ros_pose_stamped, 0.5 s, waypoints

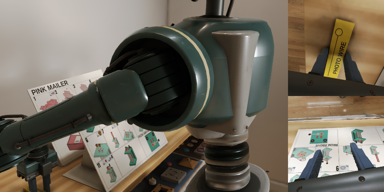R 319 -232 199, 1 0 -100, -18 98 0, 60. L 481 137 13, 0 0 -100, -8 -100 0, 33. Base. Camera -185 666 570, 48 -83 -30, -86 -51 2
right_pose: {position: {x: 0.3189, y: -0.2319, z: 0.1989}, orientation: {x: -0.090, y: 0.996, z: 0.000, w: 0.007}}
right_gripper: {position: 0.0601}
left_pose: {position: {x: 0.4810, y: 0.1365, z: 0.0125}, orientation: {x: 0.999, y: -0.042, z: 0.000, w: 0.001}}
left_gripper: {position: 0.0334}
base: {forward: 0.0000, left: 0.0000, turn_left: 0.000}

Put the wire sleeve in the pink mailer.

left_pose: {position: {x: 0.4800, y: 0.1368, z: 0.0296}, orientation: {x: 0.999, y: -0.037, z: 0.000, w: 0.001}}
left_gripper: {position: 0.0285}
